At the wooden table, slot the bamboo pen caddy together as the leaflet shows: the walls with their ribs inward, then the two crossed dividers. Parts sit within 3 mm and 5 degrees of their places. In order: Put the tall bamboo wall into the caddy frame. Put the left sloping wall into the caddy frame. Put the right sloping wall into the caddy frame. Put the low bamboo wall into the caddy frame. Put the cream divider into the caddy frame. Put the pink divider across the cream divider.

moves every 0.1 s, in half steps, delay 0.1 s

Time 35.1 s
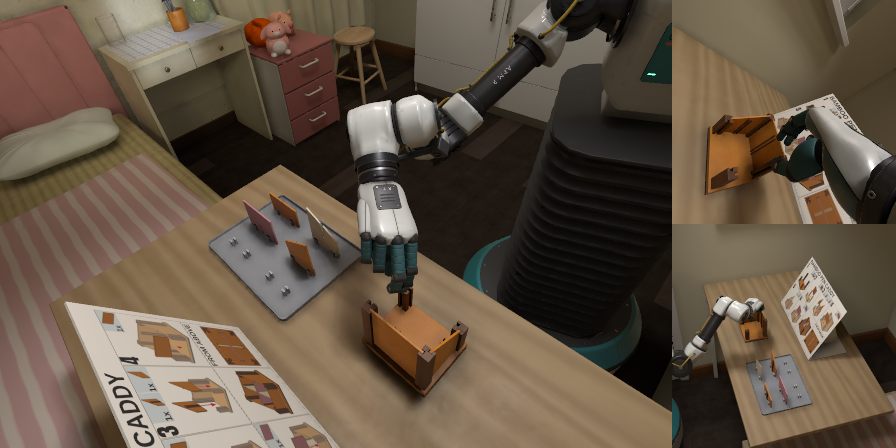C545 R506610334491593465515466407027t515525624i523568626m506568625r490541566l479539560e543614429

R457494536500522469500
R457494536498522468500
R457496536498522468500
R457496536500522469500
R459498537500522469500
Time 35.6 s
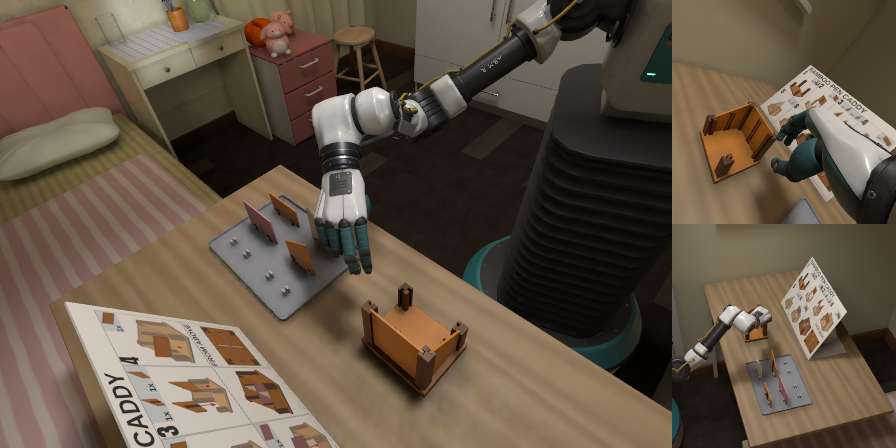C545 R495609343511593464486465407027t515525624i523568626m506568625r490541566l479539560e536606441

R460498535500522469500
R459500537500522469500
R459500537498522468500
R458502538500522469500
R457504538500522469500
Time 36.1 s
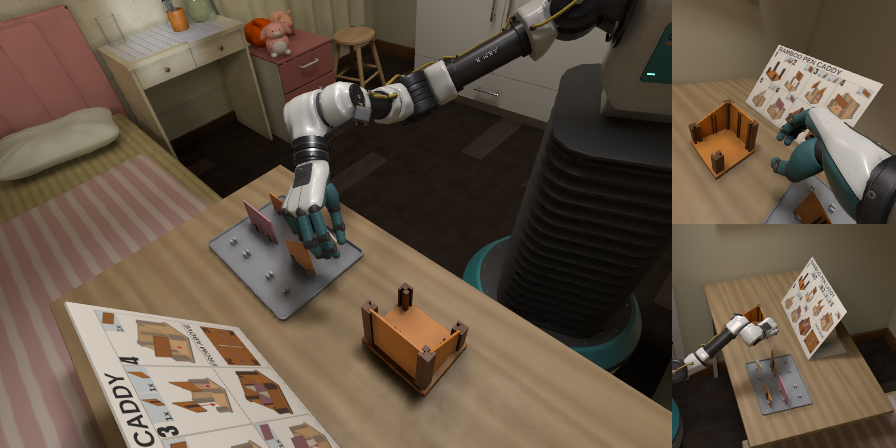C545 R485610352530587460460473412027t515525624i523568626m506568625r490541566l479539560e532599448

R459504537500522469500
R459506537500524471500
R461510537500524471500
R461514537500522469500
R464516534500518471500
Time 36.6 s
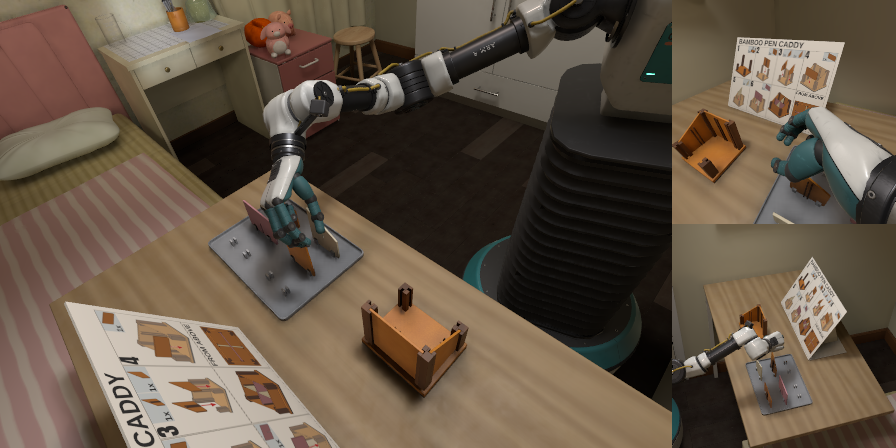C545 R474612361543576452437487423027t515525624i523568626m506568625r490541566l479539560e530595452

R470518527498516477500
R482518520500512484500
R491516512501508490500
R498508506
hold
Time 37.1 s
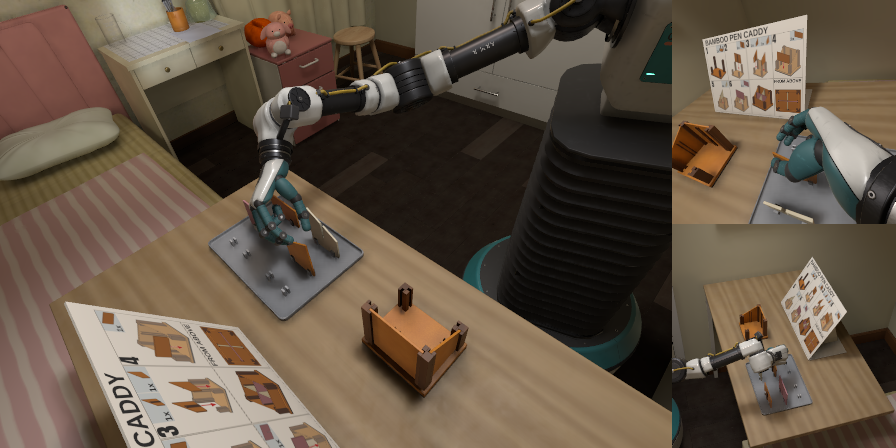C545 R467617366551567446427500432027t515525624i523568626m506568625r490541566l479539560e530594450

hold
hold
R504510501t500505500i500494500m500495500
R503526503501500502500
R506536502t500505500i500494500m500495500
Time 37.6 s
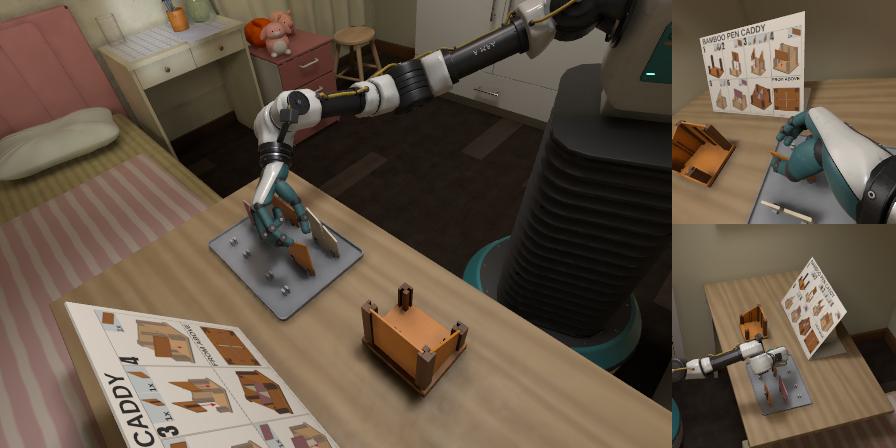C545 R466619367551567446427500432022t515528624i523565626m506565625r490541566l479539560e530594450

R504536501t500504500i500494500m500495500
R504528501t500504500i500494500m500495500
R504516501t500504500i500494500m500495500
R503508503t500505500i500493500m500495500
Rt500505500i500493500m500495500
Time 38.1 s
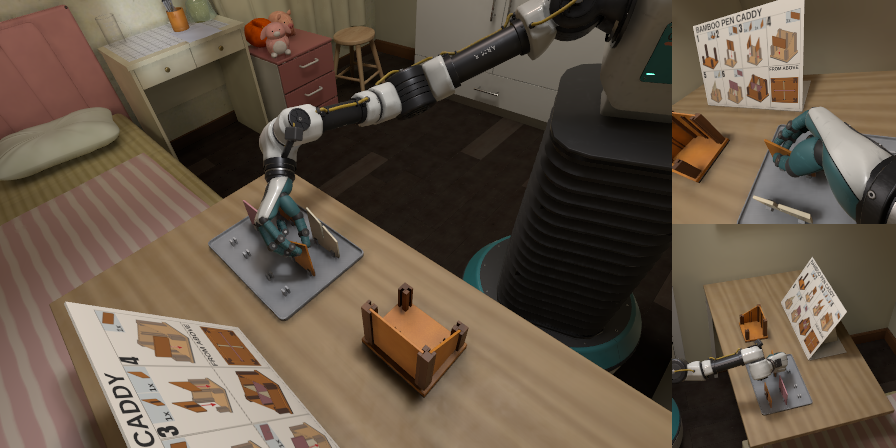C545 R467627367550567446427500432008t515534624i524556626m506558625r490541566l479539560e531597449

R504498501t500505500m500495500
Rt500501500m500499500
Rt500504498i499496498m500500499r500500499l500500499
Rr500500498l500500498
R504490501t500507498i499495498m500498499r500500497l500500497
